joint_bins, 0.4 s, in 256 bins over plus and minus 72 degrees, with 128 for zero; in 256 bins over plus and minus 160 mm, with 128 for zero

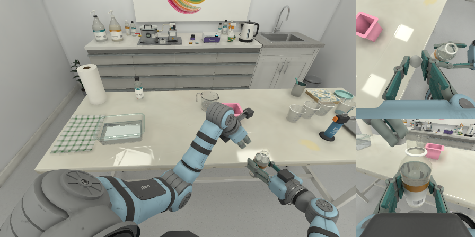R joints 40 -13 40 67 -52 -93, 575 93 94, 44 85 -28, 90 -44 6, 49. L joints 36 1 99 11 -97 164, 562 178 173, 60 -17 -78, -34 -94 -5, 27. Torso joints 488. Camera 83 58 647, 56 52 -65, 68 -73 0

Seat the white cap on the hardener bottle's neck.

128 128 127 128 128 128 84 121 112 155 121 116 124 1 128
